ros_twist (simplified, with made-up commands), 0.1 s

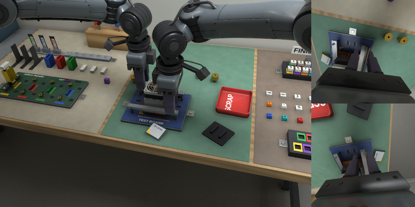R 233 -56 69, 0 0 -100, -100 -1 0, 28. L 321 58 68, 0 0 -100, 100 1 0, 28. Base. Camera -335 -205 608, 70 24 -67, 28 -96 -6

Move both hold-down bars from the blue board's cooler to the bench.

right_twist: {linear: {x: -0.004, y: 0.000, z: -0.051}, angular: {x: 0.00, y: 0.00, z: 0.00}}
right_gripper: {position: 0.028}
left_twist: {linear: {x: 0.000, y: 0.001, z: -0.048}, angular: {x: 0.00, y: 0.00, z: 0.00}}
left_gripper: {position: 0.028}
cmd_vel: {linear: {x: 0.000, y: 0.000}, angular: {z: 0.00}}
